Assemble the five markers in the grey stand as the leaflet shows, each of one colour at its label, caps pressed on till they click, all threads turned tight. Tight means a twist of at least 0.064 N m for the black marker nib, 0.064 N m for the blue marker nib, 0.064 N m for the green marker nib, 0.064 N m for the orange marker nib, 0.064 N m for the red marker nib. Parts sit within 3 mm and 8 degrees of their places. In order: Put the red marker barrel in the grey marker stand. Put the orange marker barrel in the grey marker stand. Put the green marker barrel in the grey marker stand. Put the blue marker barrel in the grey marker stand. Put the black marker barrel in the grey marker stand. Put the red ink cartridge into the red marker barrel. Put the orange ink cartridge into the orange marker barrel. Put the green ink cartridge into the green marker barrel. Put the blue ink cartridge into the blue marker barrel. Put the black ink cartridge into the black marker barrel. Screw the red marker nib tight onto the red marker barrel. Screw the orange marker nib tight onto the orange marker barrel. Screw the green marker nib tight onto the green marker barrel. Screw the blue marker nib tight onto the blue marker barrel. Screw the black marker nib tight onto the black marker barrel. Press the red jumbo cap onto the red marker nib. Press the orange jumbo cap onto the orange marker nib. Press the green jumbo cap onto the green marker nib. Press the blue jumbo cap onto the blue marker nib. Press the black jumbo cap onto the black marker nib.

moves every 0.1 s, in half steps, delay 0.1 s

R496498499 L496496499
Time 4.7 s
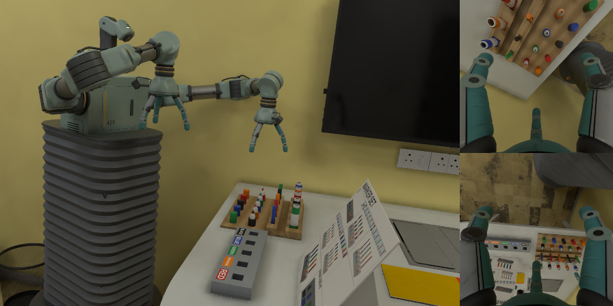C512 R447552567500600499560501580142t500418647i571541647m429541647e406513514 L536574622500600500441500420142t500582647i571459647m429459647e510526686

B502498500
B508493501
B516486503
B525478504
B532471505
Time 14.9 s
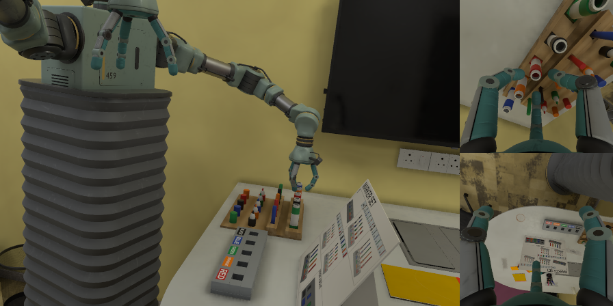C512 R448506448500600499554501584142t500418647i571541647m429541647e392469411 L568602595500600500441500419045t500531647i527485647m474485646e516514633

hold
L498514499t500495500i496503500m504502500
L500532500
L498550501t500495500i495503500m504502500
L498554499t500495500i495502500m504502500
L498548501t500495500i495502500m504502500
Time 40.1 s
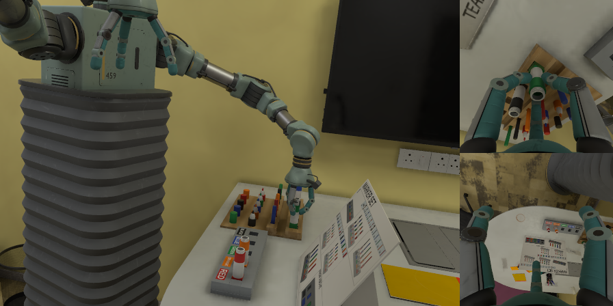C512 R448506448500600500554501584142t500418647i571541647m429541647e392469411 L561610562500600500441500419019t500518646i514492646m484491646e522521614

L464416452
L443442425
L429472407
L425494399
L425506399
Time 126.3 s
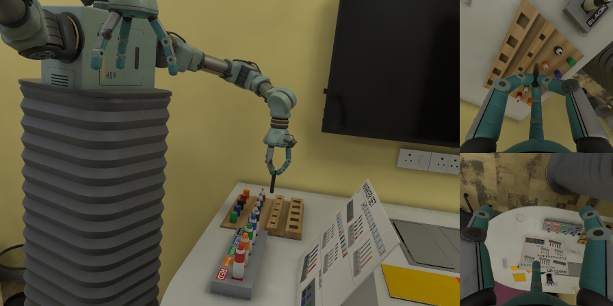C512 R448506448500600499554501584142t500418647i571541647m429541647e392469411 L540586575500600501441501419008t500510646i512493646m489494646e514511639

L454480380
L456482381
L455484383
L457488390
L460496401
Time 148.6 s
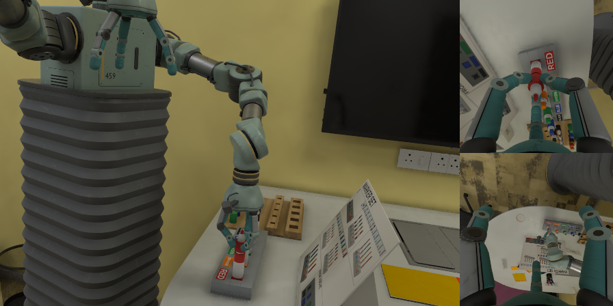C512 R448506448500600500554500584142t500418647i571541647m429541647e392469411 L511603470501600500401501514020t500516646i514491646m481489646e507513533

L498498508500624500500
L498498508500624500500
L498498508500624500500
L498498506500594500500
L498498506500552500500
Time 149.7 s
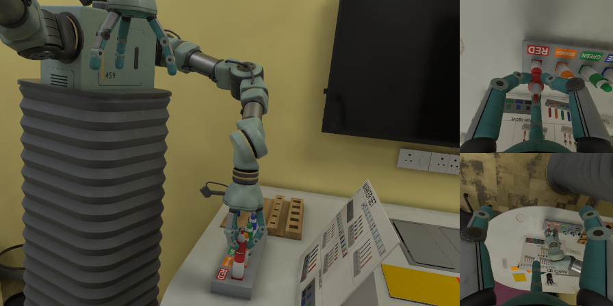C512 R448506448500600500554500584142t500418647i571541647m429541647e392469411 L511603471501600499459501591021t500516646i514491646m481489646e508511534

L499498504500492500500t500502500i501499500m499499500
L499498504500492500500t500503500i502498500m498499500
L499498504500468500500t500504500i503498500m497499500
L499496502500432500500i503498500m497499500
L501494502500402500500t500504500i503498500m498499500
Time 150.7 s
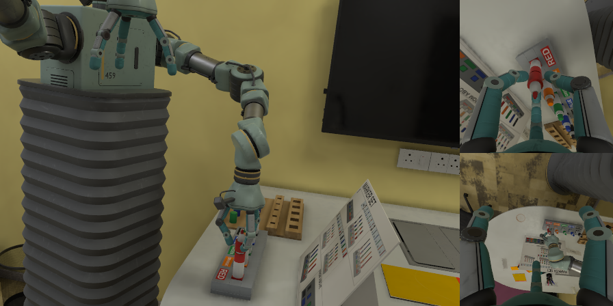C512 R448506448500600500554500584142t500418647i571541647m429541647e392469411 L511603471500600500400500499032t500524647i521488646m478487646e508513535

L501496504500376500500
L501496504500376500500
L499496504500378500500
L499496504500378500500e496520505
L499498504498376499500
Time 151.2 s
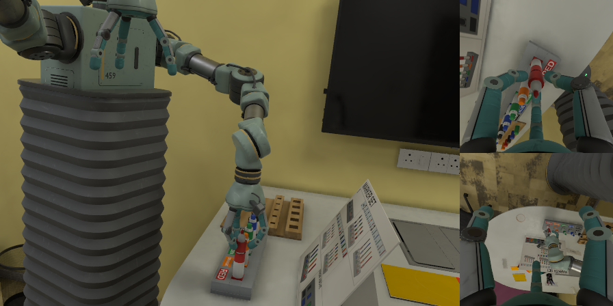C512 R448506448500600500554500584142t500418647i571541647m429541647e392469411 L512603471500600500445500417033t500524647i521488646m479488646e508516536

L499498504500376500500
L499496504500376500500
L498496501500378500500
L497498503500378500500
L497498503500376500500
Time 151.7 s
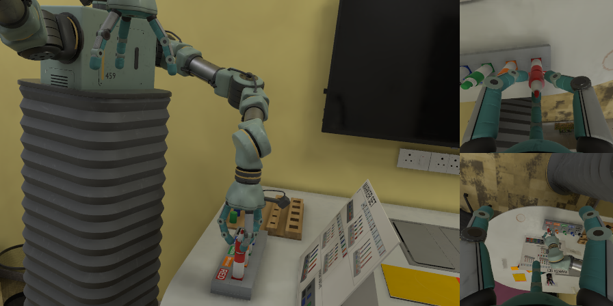C512 R448506448500600500554500584142t500418647i571541647m429541647e392469411 L511603471500600500539500408033t500524647i521488646m479488646e508519537

L499496504500376500500
L499496504501376498500
L499498504500378500500
L499498504500376500500
L499496504500376500500e491526502
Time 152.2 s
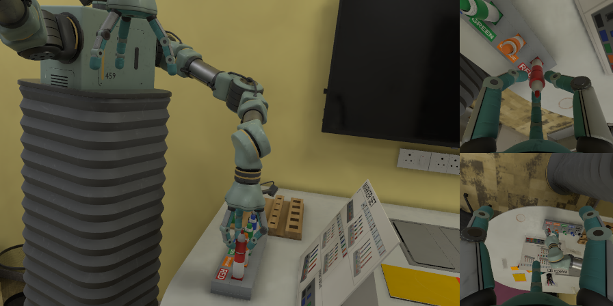C512 R448506448500600500554500584142t500418647i571541647m429541647e392469411 L512603471500600500598500481033t500524647i521488646m479488646e508523538

L499496504500376500500
L499498504500378500500
L499498504500378500500
L499498502501376498500
L499496502500376500500
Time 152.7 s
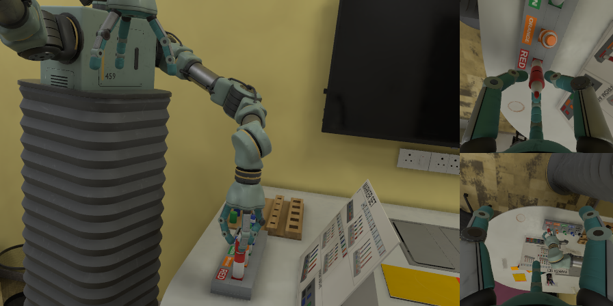C512 R448506448500600500554500584142t500418647i571541647m429541647e392469411 L512603471500600500570500571033t500524647i521488646m479488646e507528540

L497496503500376500500
L499496504498378499500
L499498504500378500500
L499498504500378500500
L499498504500408500500
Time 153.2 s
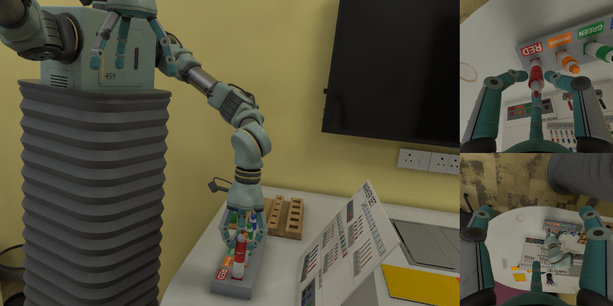C512 R448506448500600500554500584142t500418647i571541647m429541647e392469411 L512603471500600500480500598033t500524647i521488646m479488646e505533540

L499498504500450500500
hold
hold
hold
L497496503501504498500t500495500i497502500m504502500
L497496503501506498500
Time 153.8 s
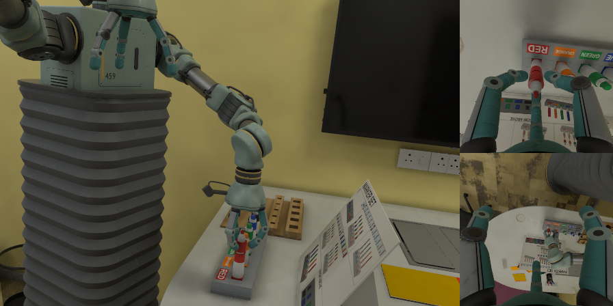C512 R448506448500600500554500584142t500418647i571541647m429541647e392469411 L512603471500600500459500591033t500524647i521488646m479488646e504534541

L499496502500508500500t500495500i497502500m504502500
L499496502500514500500t500495500i496502500m504503500
L499498502498544499500t500497500i496502500m504503500
L499498504498578499500t500500499i496502500m499500500
L499498504500604500500t500496498i497502498m505502498
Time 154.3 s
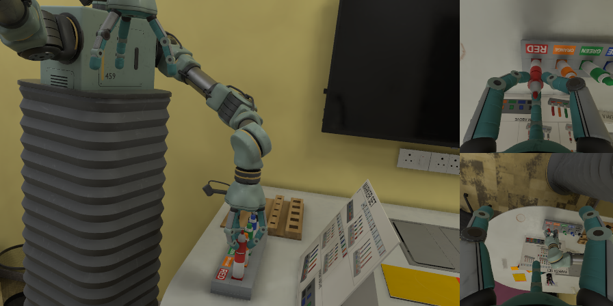C512 R448506448500600500554500584142t500418647i571541647m429541647e392469411 L511603471500600500477500597023t500518647i517490647m482490647e505533540

L499498504500616500500t500492496i493505496m510505495
L499498504500620500500t500487495i489508493m516508492
L499498504500622500500i488508493
L499498504500622500500
L499498504500624500500i488507494
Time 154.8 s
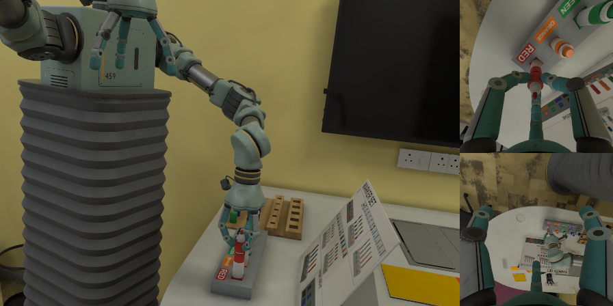C512 R448506448500600500554500584142t500418647i571541647m429541647e392469411 L512603471500600500564500577021t500517646i516491646m483490646e507527540

L499498504500624500500
L499498504500624500500
L497498503500622500500
L497498503500622500500e496492491
L498498501500622500500
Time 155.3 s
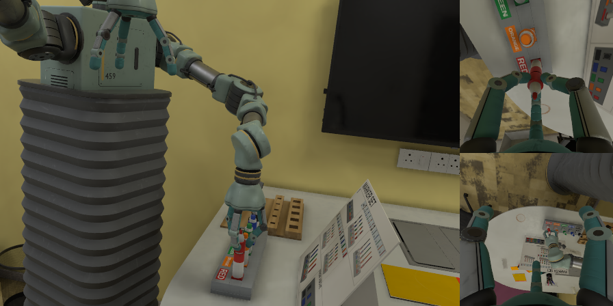C512 R448506448500600500554500584142t500418647i571541647m429541647e392469411 L512603471500600500599500490021t500517646i516490646m483490646e508523539

L499498504500622500500
L499498504500624500500
L499498504500624500500
L499498504500624500500
L499498504500622500500
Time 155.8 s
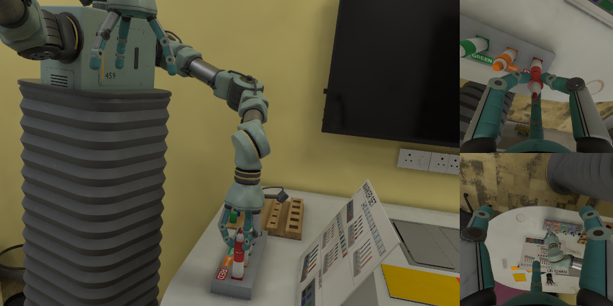C512 R448506448500600500554500584142t500418647i571541647m429541647e392469411 L512603471500600500547500412021t500517646i516491646m483490646e508520537

L499498504500622500500
L499498504500622500500
L499498504500624500500
L499498504500624500500
L499498504500624500500
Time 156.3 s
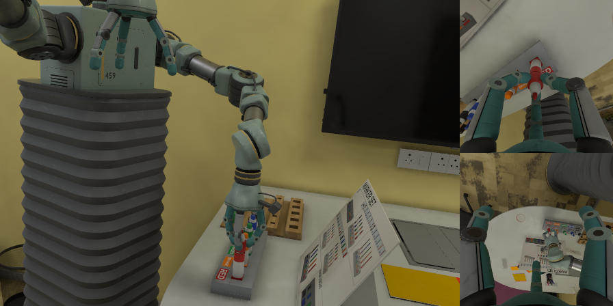C512 R448506448500600500554500584142t500418647i571541647m429541647e392469411 L511603471500600500453500412021t500517646i516490646m483490646e508516536

L499498504500622500500
L499498504500622500500t500490496i488506494m514510493
L499498504500622500500
L499498504500624500500
L499498504500624500500
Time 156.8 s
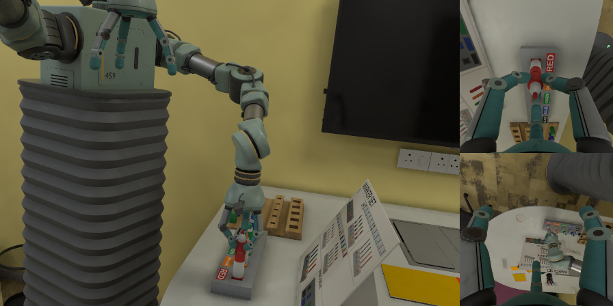C512 R448506448500600500554500584142t500418647i571541647m429541647e392469411 L511603471500600500401500489021t500517647i516490646m483491647e508513535

L499498504500624500500
L499498502500622500500
L499498502500622500500
L499498504500616500500
L499498504498580499500
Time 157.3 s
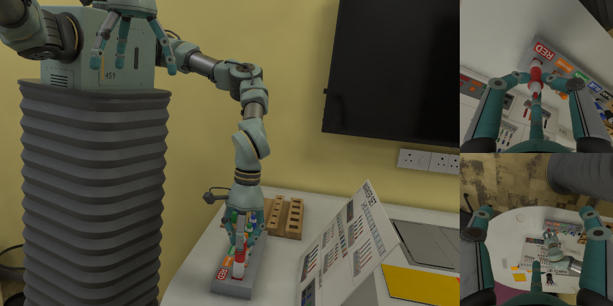C512 R448506448500600500554500584142t500418647i571541647m429541647e392469411 L512604471500600500435500576021t500517647i516490646m483491647e508511533

Lt500490495m515508492
L499498504500510500500
Lt500491496i491506495m513507494
Lt500493497i493505496m510506495
hold
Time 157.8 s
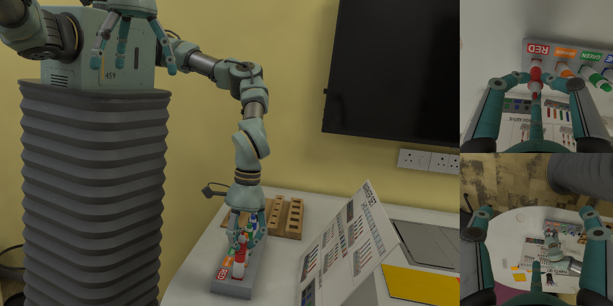C512 R448506448500600500554500584142t500418647i571541647m429541647e392469411 L512604471500600500458500591021t500517646i516490646m483490646e508511533

Lt500495498i494503497m508505496
L499498504500496500500t500498499i498501499m503502499
L499498504500494500500t500501500i500499500m499500500
L499498504500492500500t500502500i502499500m498499500
L499498504498486499500t500503500i503498500m497498500
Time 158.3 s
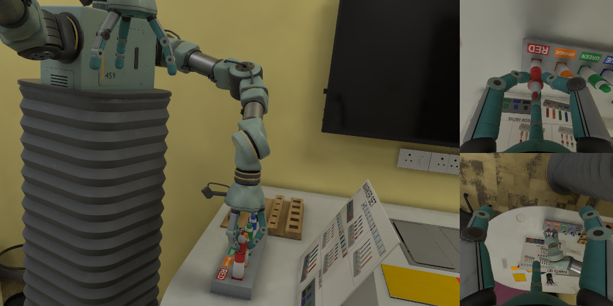C512 R448506448500600500554500584142t500418647i571541647m429541647e392469411 L512604471500600501455500589024t500519647i517490646m482489647e508511533

L499496504498458499500t500504500i503498500m497498500
L499496504500424500500
L499496504500396500500t500503500i501500500e497518503
L499496504500384500500t500502500
L499496504498380499500
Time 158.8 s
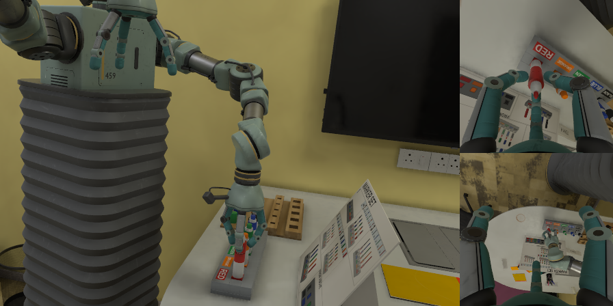C512 R448506448500600500554500584142t500418647i571541647m429541647e392469411 L512604471500600500412500548032t500523647i520488646m479487647e508513534

L499496502498378499500t500501500i501500501
L497496503500378500500
L499496504500378500500
L499496504500378500500
L499496504498378499500
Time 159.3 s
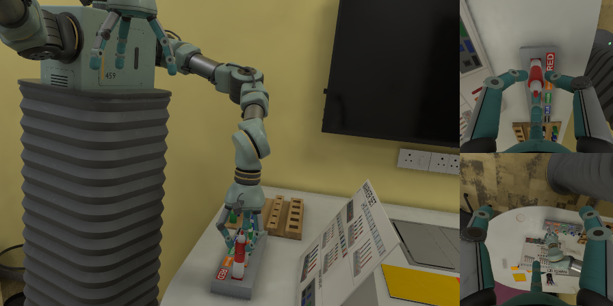C512 R448506448500600500554500584142t500418647i571541647m429541647e392469411 L512603471500600500411500455033t500524647i521488647m479487647e508515535

L499496504498378499500
L499498504500378500500
L499498504500378500500
L499498504500378500500
L499496502500378500500
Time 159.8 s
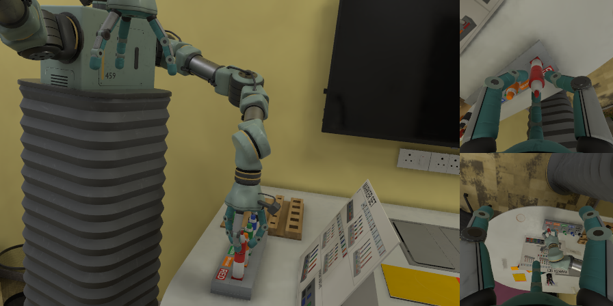C512 R448506448500600500554500584142t500418647i571541647m429541647e392469411 L512603471500600500486500401033t500524647i521488647m479487647e508517536

L499496504500376500500
L497496503500376500500
L497498503500378500500
L499498504500378500500e493524502
L499496504500378500500
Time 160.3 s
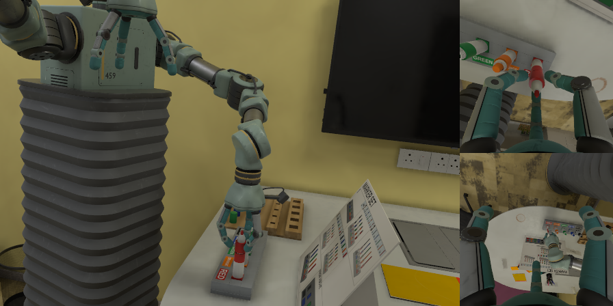C512 R448506448500600500554500584142t500418647i571541647m429541647e392469411 L512603471500600500574500433033t500524647i521488647m479487647e508521538

L499498504500378500500
L499496502501378498500
L499498504501378498500
L497496503500378500500
L499496504498378499500
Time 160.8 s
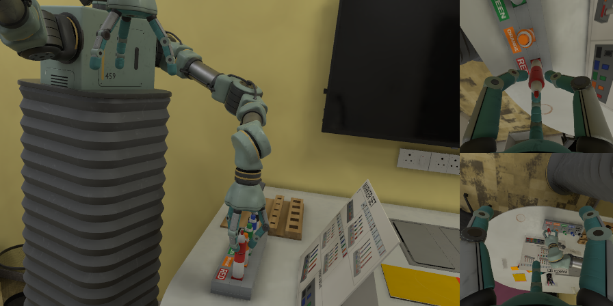C512 R448506448500600500554500584142t500418647i571541647m429541647e392469411 L512603471500600500597500524033t500524647i521488647m479487647e507525539

L499498504498378499500
L499498504500378500500
L499496504500378500500
L499496504500378500500
L499498504500378500500
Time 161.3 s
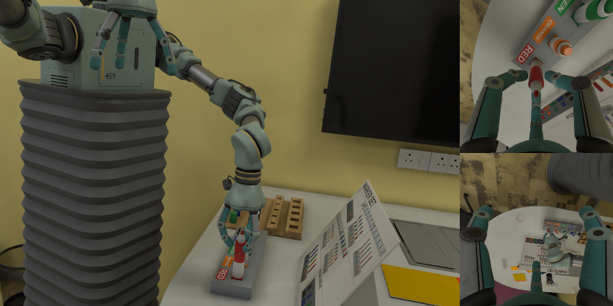C512 R448506448500600500554500584142t500418647i571541647m429541647e392469411 L512603471500600500535500594033t500524647i521488647m479487647e506529540

L499498502500378500500e481528501
L497498503500384500500
L497496503498420499500
hold
hold
